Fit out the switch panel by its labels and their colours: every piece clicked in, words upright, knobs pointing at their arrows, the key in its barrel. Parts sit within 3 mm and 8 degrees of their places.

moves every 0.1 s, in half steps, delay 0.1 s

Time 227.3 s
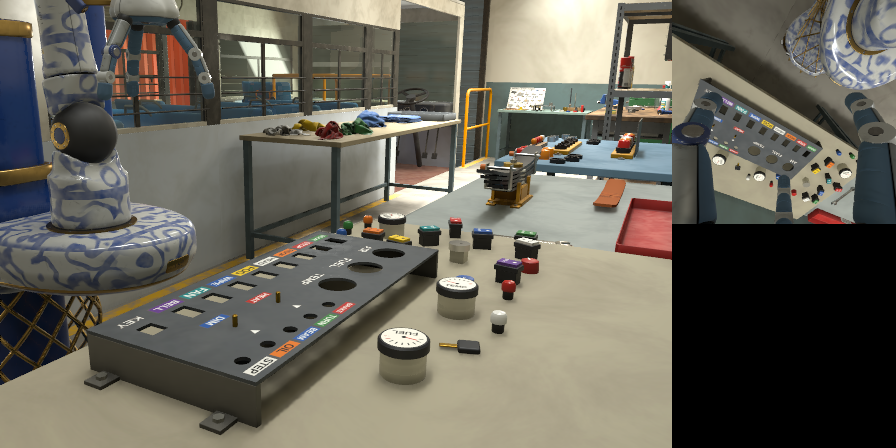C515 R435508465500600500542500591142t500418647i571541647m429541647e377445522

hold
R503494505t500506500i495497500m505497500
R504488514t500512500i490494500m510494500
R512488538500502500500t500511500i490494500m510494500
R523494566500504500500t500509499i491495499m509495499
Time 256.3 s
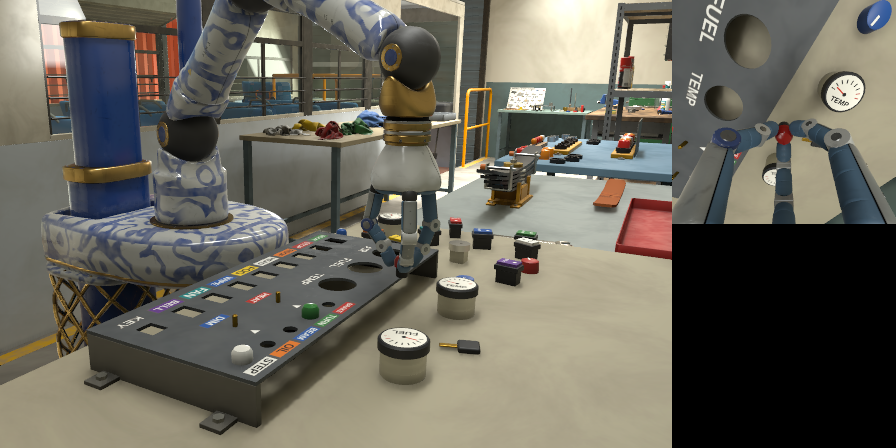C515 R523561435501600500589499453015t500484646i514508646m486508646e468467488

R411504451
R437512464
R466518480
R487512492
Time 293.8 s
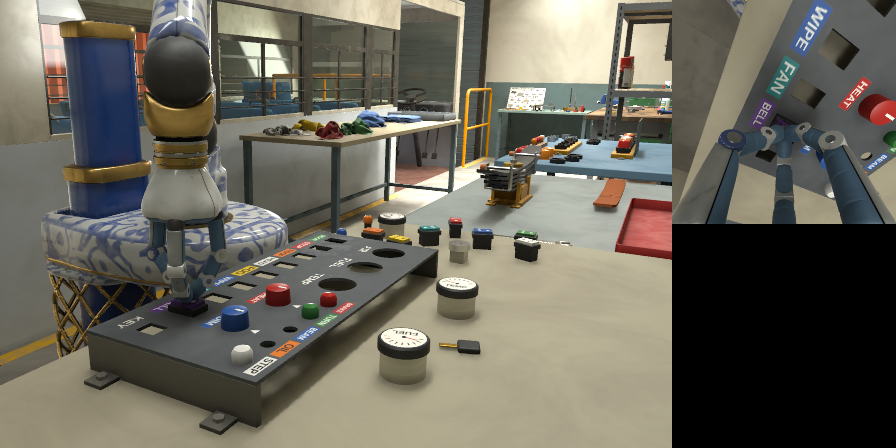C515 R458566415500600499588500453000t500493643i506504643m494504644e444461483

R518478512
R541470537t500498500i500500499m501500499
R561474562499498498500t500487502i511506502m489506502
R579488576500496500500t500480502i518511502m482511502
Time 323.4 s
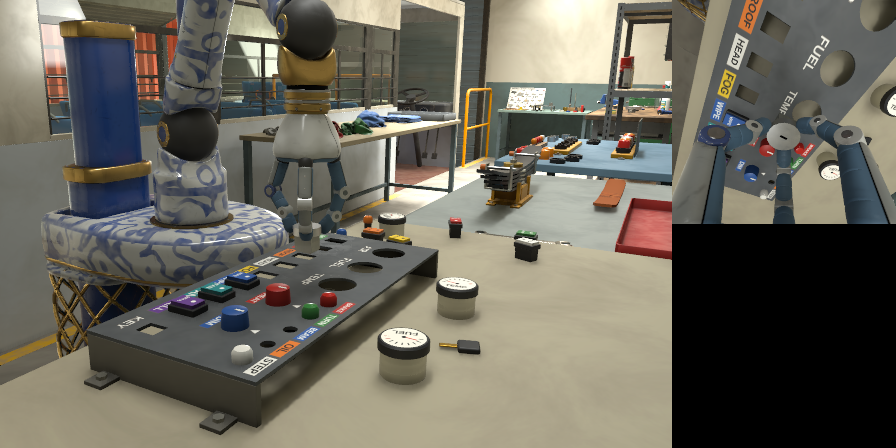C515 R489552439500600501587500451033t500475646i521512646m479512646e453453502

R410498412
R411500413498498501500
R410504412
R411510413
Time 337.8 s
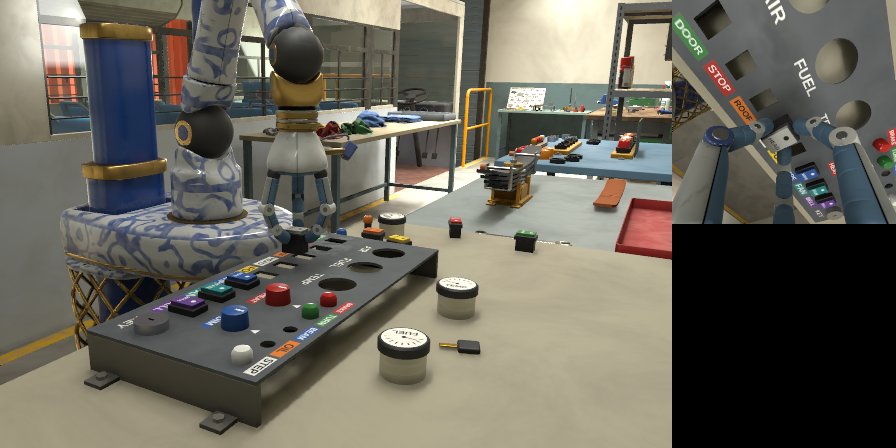C515 R486560461500600500504500400026t500478646i518510646m481511646e456450521

R488512494
hold
R500500500
hold
hold
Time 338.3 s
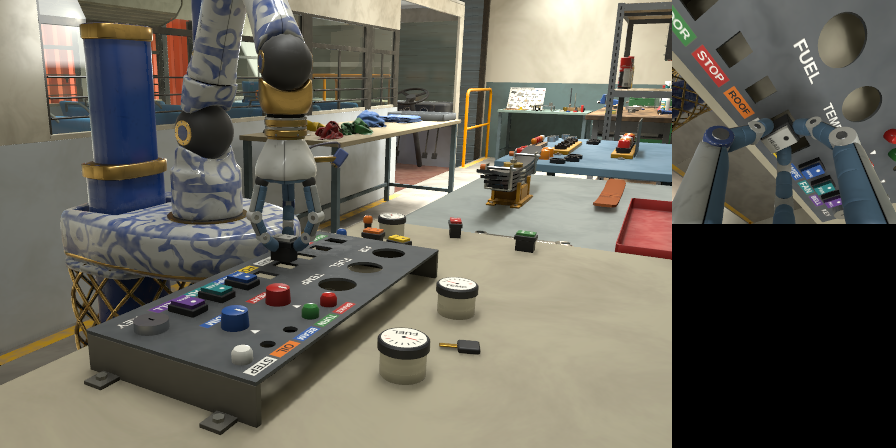C515 R483562459500600500503500400026t500478646i518510646m481511646e457450519

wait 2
R503502500503502500500
R506504498506504501500
R503506498
R502506499m510491495
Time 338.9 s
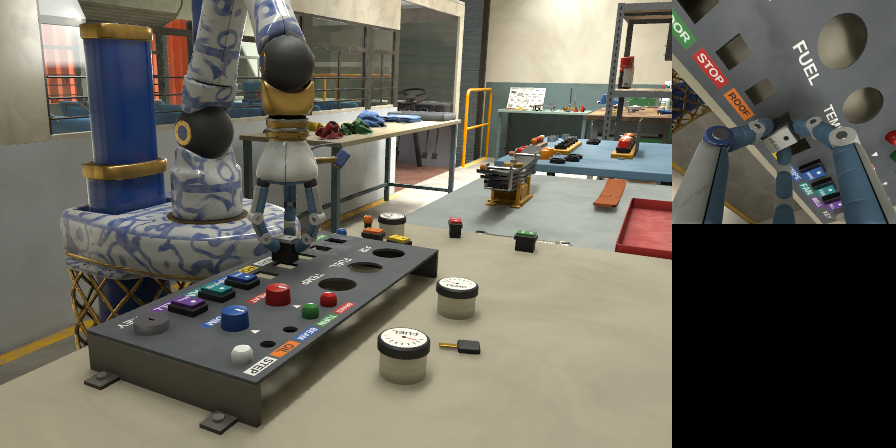C515 R484562459500600501502501400026t500478646i518510646m481511646e458451518

R500506500
R500508500
R500510500
R500510500
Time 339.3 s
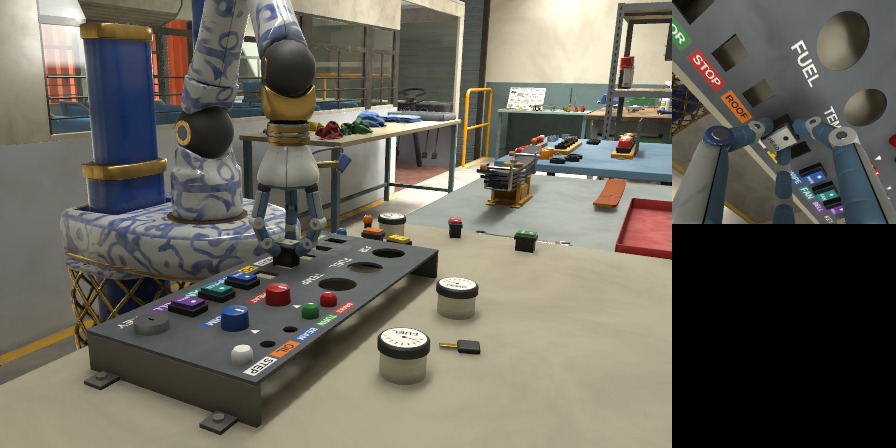C515 R484564459500600502501502400026t500477646i517510646m481510647e459451517

hold
hold
hold
R500504500
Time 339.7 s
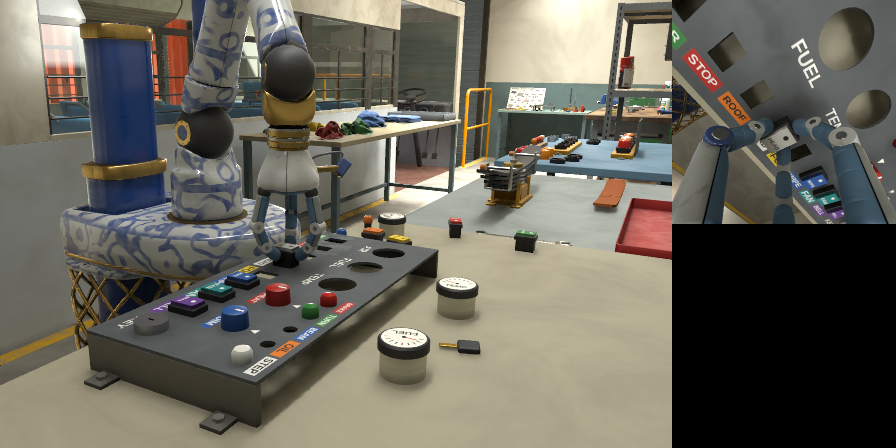C515 R484565459500600502501502400026t500478646i517510646m481510647e459452517

R500510500
R500512500
R500510500t500507497i494495497m508494496
Rt500502499i498498499m503498499
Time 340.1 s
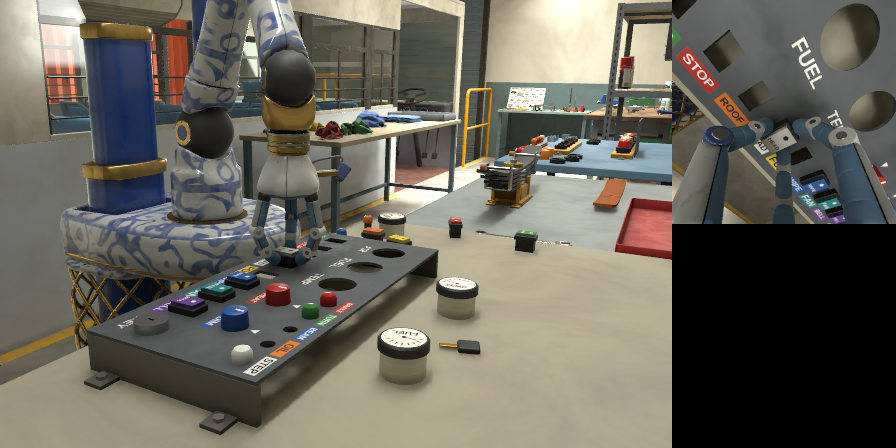C515 R484567459499600502501502400026t500477646i517510646m481510647e460452516

Rt500499500i501500500m499500500
Rt500499500i501501500m499501500
Rt500499500i502501500m499501500
Rt500498500i502501500m498501500
Rt500498500i502501500
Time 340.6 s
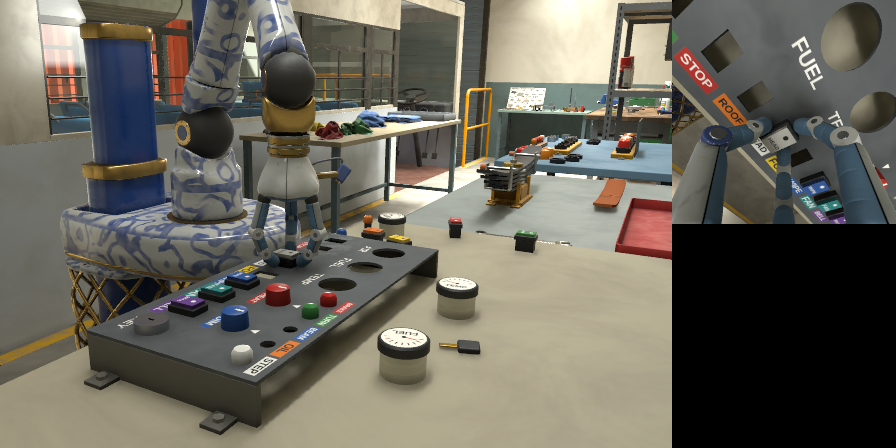C515 R484568459500600502501502400031t500475647i519511646m479512647e461452515

Ri502501500m498501500
Ri503502500
hold
R500498500
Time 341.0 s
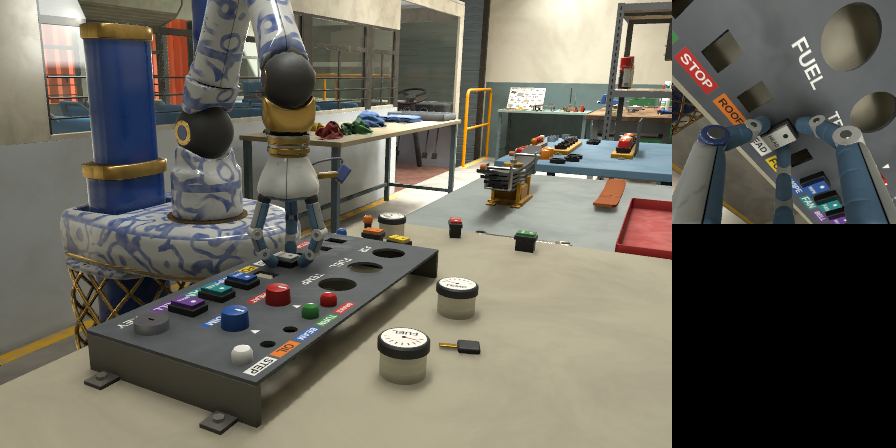C515 R484568459500600502501502400035t500473647i521512646m477513647e461452515

R500490500
R498480501t500503500i498499500m504498500
R493478505497500500500t500508500i493496500m508496500
R490482507494500499500t500512500i490494500m512494499
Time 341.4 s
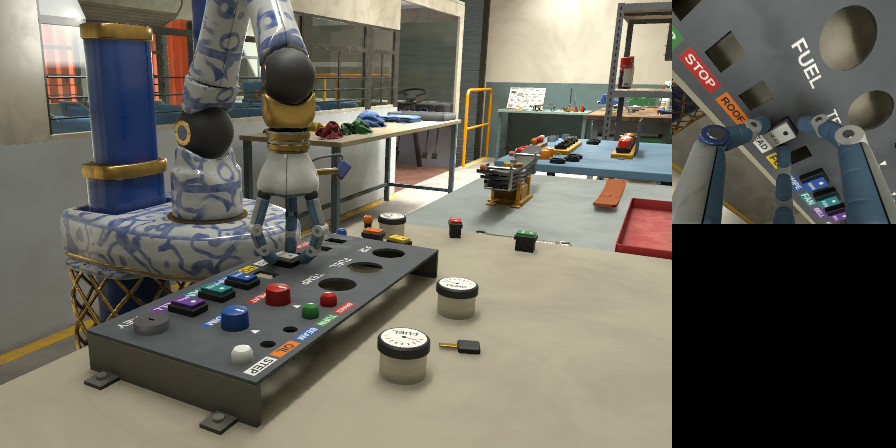C515 R484566459500600502501502400037t500473647i523513647m477513647e459452516

R492488506t500512500i489494500m511494499
Rt500505500i495497500m505497500
Rt500504500i495498500m503498500
Rt500504499i495498498m504497498
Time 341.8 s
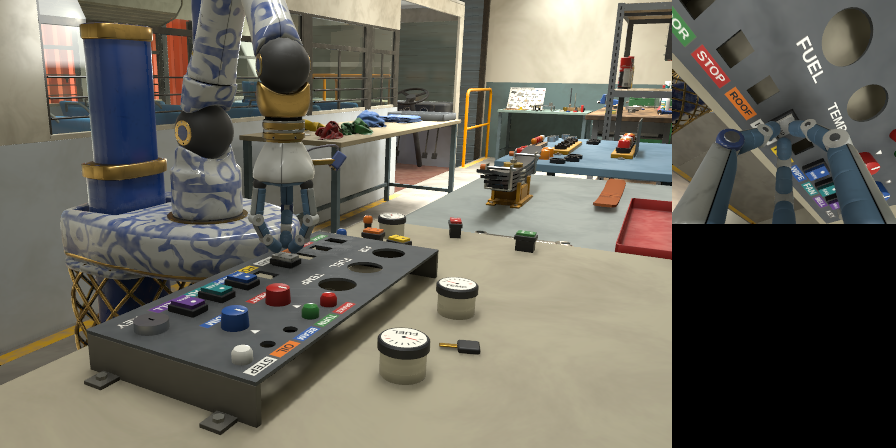C515 R482563460500600500501500400010t500487647i512507647m489507647e456450519

R500502500t500502500i498499500m501499500
R500506500
R500512500
R500520500
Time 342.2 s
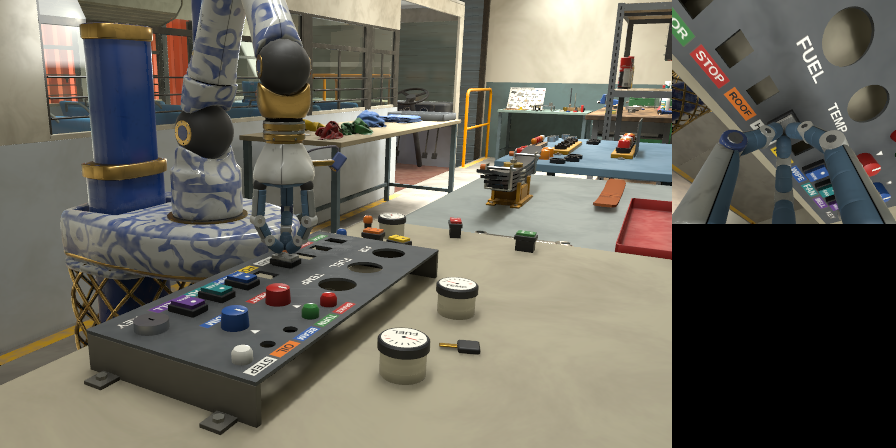C515 R482563460500600500501500400005t500489647i510506647m490505647e457450519

R500526500
R500538500
R500538500
Ri500499500m501500500
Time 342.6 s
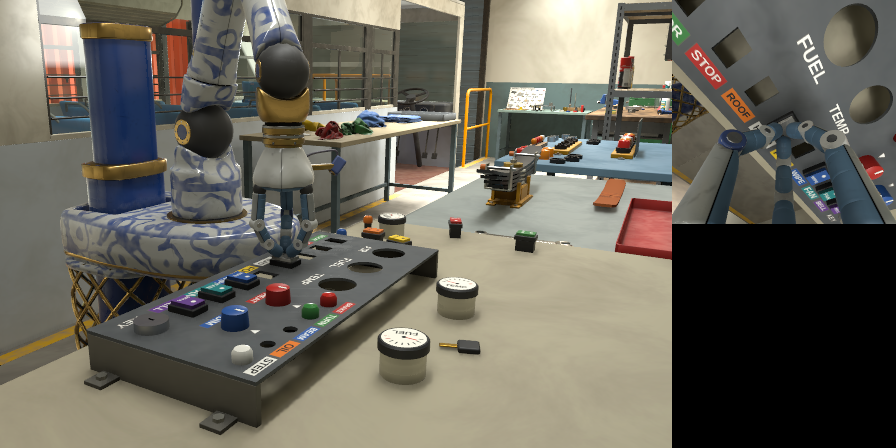C515 R482565460501600499501499400006t500489646i510506646m490505646e458450518

Rt500503499i495497498m505497498
Rt500506498i491495496m509495496
R502532499t500507497i490494495m510494495
R506504501m507495496
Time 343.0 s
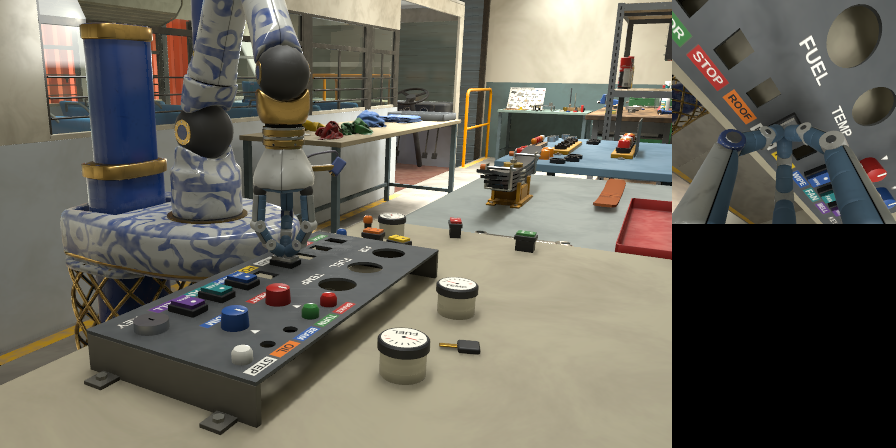C515 R482565461500600500501500400000t500492644i506505644m494504644e458451518

R515480511t500504499i494496497m506496497
R537474538t500498500i500499499m500500499
R557480565t500487502i511506502m489506502
R575492581500502500500t500480502i518510502m482511502
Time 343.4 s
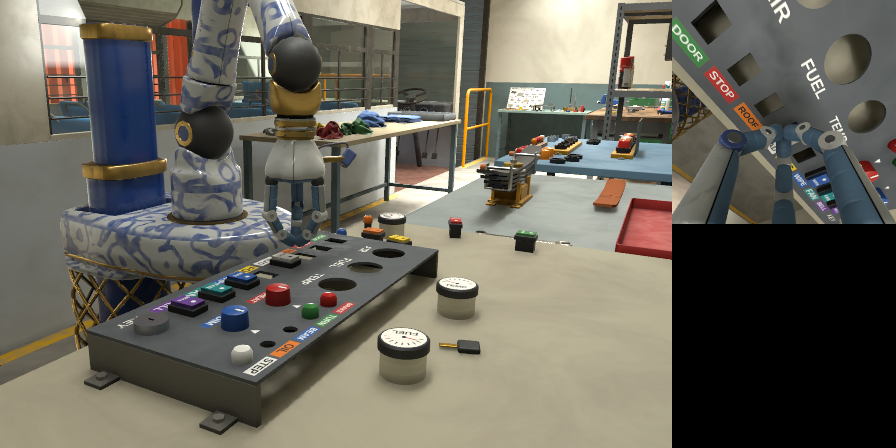C515 R486562464500600500501500400000t500492644i506504644m493504644e456450521

R584498590500504500500t500482502i517510502m483510502
R587500595502504499500
R587500595502504499500
R586500593502504499500
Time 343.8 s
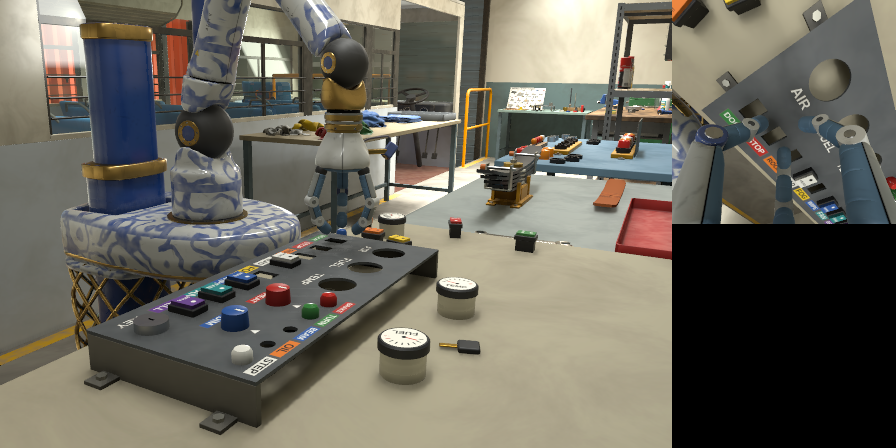C515 R503561483500600500499500400039t500471647i524514646m476514646e457448528

R586500596502504499500
R585500594502504499500
R586498593500504497500
R587500595500504497500
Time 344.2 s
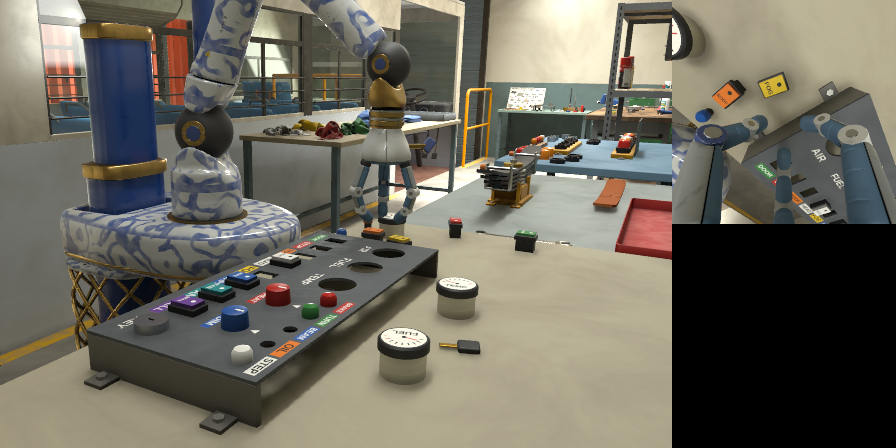C515 R524561506499600500495500400043t500470647i525515646m474515646e463450533

R586500593502504499500
R586500593502504499500
R587500595502504499500e554526538
R585500594500504497500
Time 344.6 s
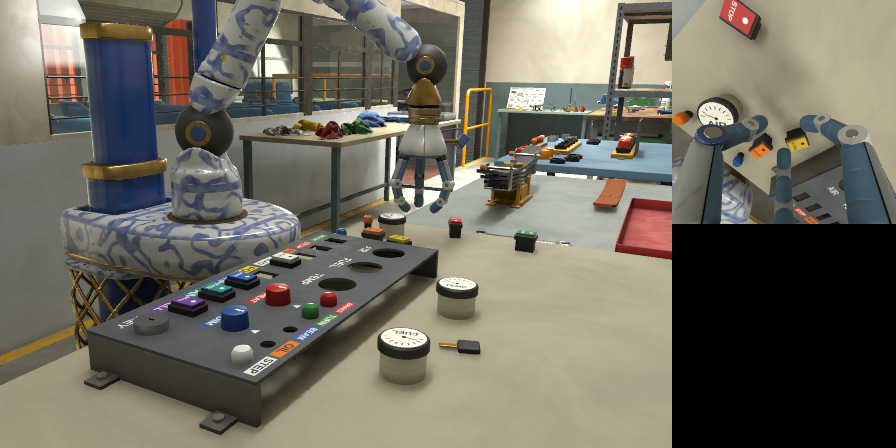C515 R540561524499600500492500400043t500470647i525515646m474515646e474454538

R582502591499504498500
R574512580
R562522566
R539532541
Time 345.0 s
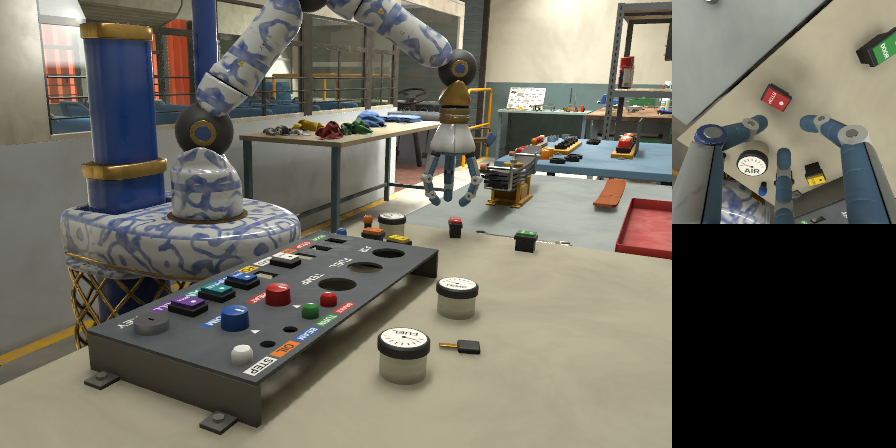C515 R559563545499600499490499401043t500470647i525515646m474515646e486461547

R517534517
R505522504
hold
hold
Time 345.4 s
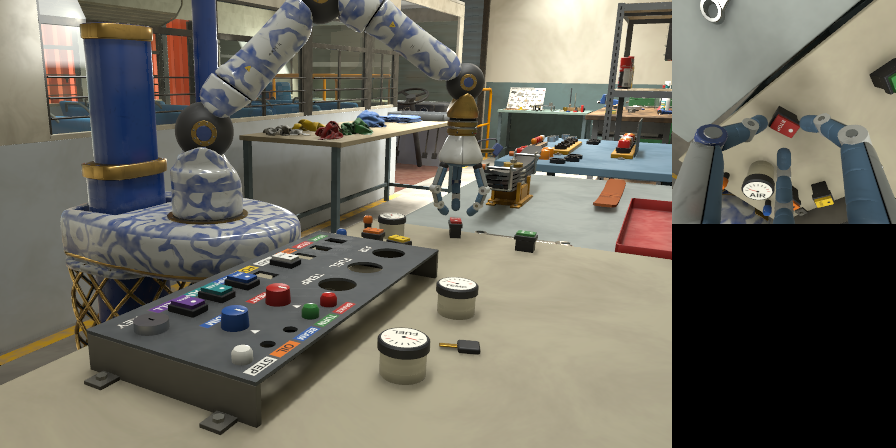C515 R563569549500600500490500401043t500470647i525515646m474515646e492466549

hold
hold
R497508502500504500500
R495518503
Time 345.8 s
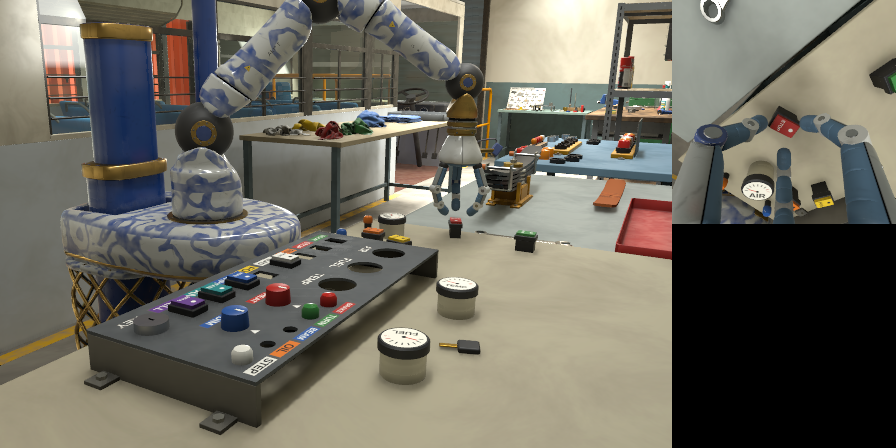C515 R563569549500600500490500401043t500470647i525515646m474515646e491466549

R497526502
R499528498t500503500i498499500m502499500
R499522498t500506500i496498500m504498500
R500514500
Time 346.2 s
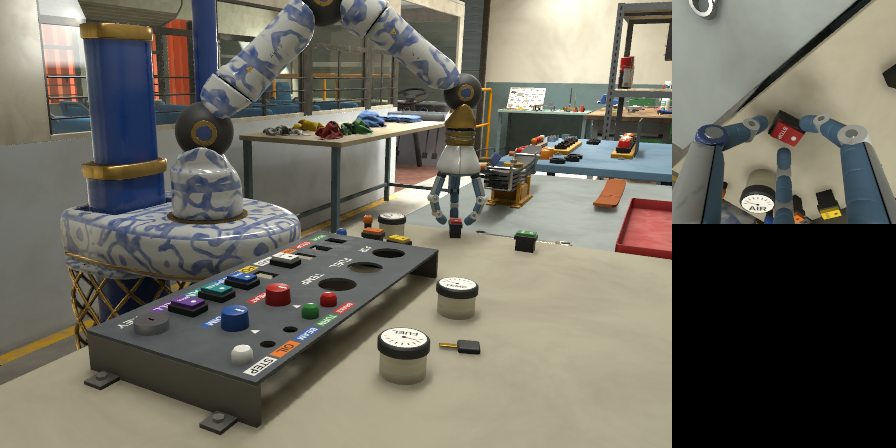C515 R562574550500600500488500401042t500471647i525514646m475514646e493467550

R500508500t500506500i496498500m504498500
R500502500t500505500i496498500m504498500
Rt500506500i496498500m504498500
Rt500501500i500499500m500499500
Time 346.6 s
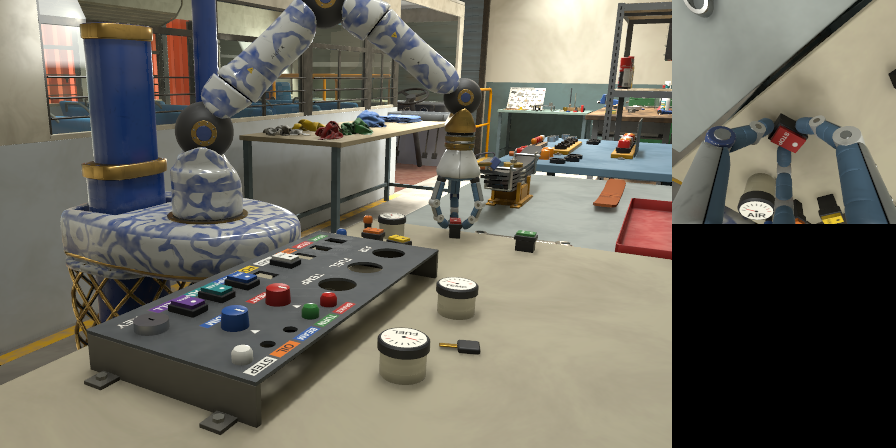C515 R562576550500600500488500401030t500478647i521512647m479512646e494468550

R500496500t500504498i496497498m504497498
R500484500t500506497i491495496m509495496
R498468497t500509496i488494495m511494495
R485452486500496500500
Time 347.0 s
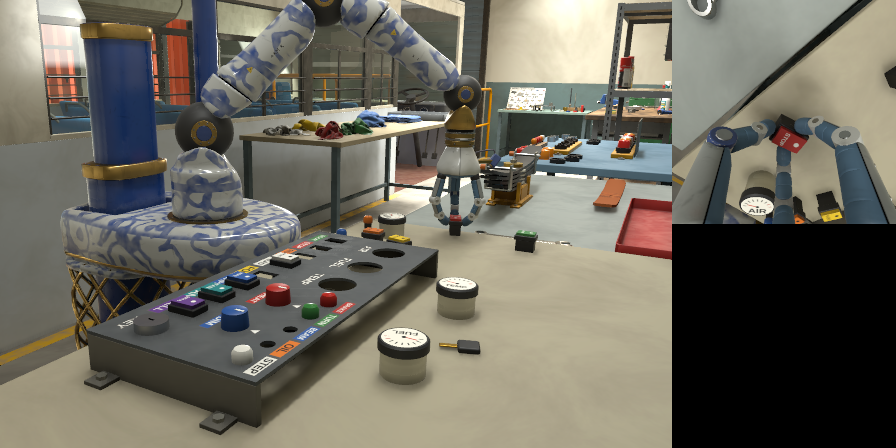C515 R562573550500600500488500401026t500481646i520511646m481511646e493468550

R470440472500488500500t500507497
R447444450500478500500
R428456431501468502500m511496495
R416470417501458502500
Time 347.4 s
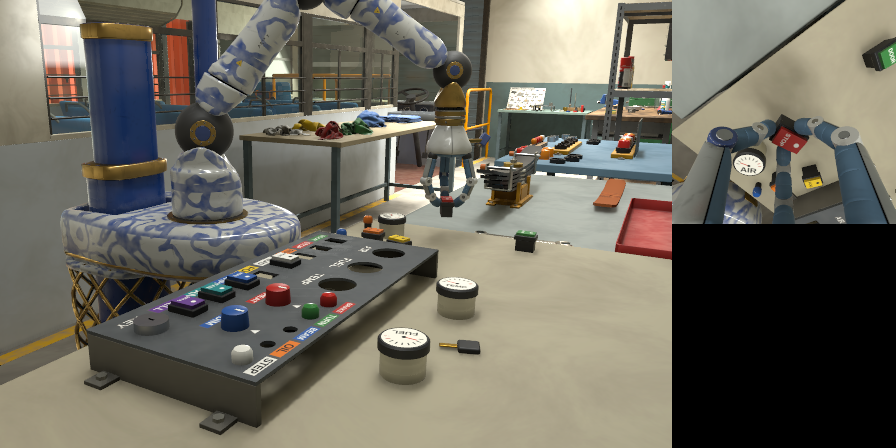C515 R554562542501600500500500400025t500481646i519511646m481511646e484460546

R411484414500452503500
R410494412500448503500
R411498414500448503500
R410500412498450501500
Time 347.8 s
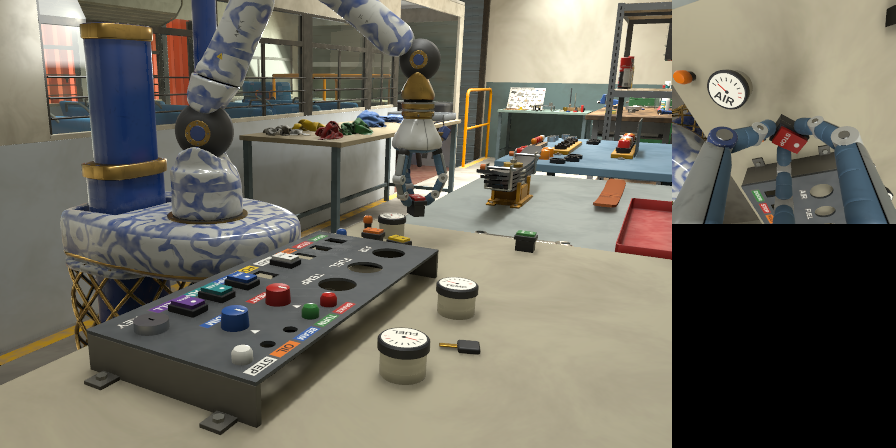C515 R535559523501600500535500406025t500481646i519511646m481511646e470452538

R408500413498450501500
R411502414500448503500
R411502414500450503500
R410502412500452503500
